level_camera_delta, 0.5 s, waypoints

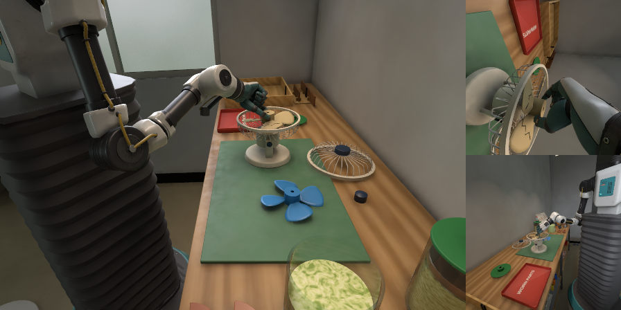R 92 316 824, 76 64 -5, 6 0 100, 22, tips 15 22 124, 15 72 125, 7 44 67, -10 40 60, -21 39 54. Base. Camera 490, -3 49 87, 100 5 0

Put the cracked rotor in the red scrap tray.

R500468500500501500485t502519495i502480494m500501496r500502496l500501497 B500500501
